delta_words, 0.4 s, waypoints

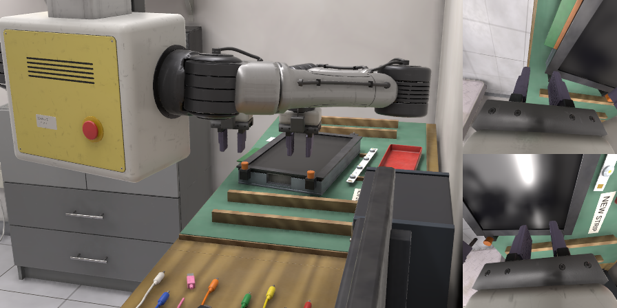R 158 478 1485, 0 100 0, 97 0 -26, 34. L -6 478 1529, 0 100 -1, 96 0 -26, 34. Base. Camera 586, -1 31 95, 100 2 0

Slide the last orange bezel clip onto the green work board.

R away 1 L away 1 tipaway 0 B495519412
